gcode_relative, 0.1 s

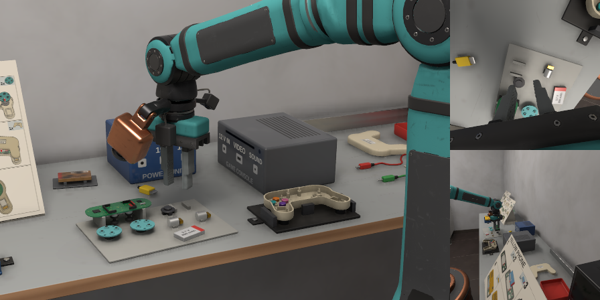R 576 175 72, -1 0 -100, -80 -60 1, 30. Camera -591 572 542, 87 -37 -32, -39 -92 1

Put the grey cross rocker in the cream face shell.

G91 G1 X0.9 Y2.6 Z-2.4 A0.1 B0.1 C1.0 S30.1
